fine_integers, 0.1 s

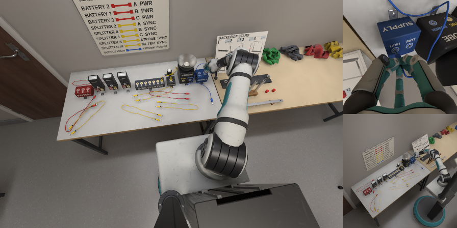R 784 -245 879, 52 31 -80, 70 39 60, 6, tips 0 -8 143, 10 -3 145, 8 10 145, -8 9 144, -10 -3 145. Base. Camera 4 175 1741, 44 -7 -90, -17 -99 0
78355,-24471,87880,13683,23517,7954,611,0,-848,14344,993,-346,14462,825,964,14505,-825,870,14442,-972,-320,14487,0,0,0

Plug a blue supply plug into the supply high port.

78289,-24467,86765,13707,23527,7926,1869,0,1121,12869,-1998,625,11787,-1253,-1650,11811,1192,-1626,11831,2025,660,11797,2,-11,-1
